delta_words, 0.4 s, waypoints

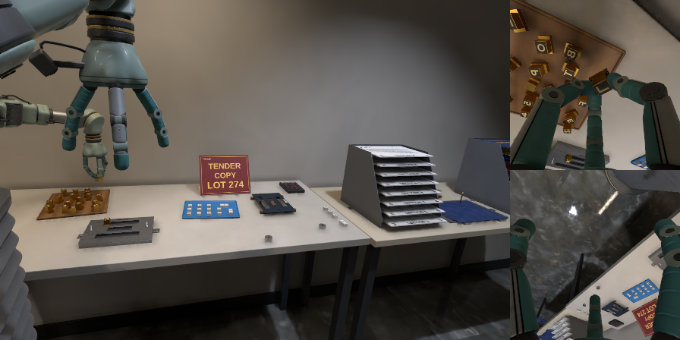R -203 108 442, 0 100 0, -43 0 90, 142, tips 0 -82 147, 71 41 147, -71 41 147. L -658 426 1199, 0 100 0, 23 0 97, 10, tips 0 25 149, 6 -4 145, -6 -4 145. Base. Camera 519, 2 29 96, 100 -6 0

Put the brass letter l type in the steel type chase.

R away 1 L right 10 near 11 ccw 1 close 10t500475489i490517490m510517489
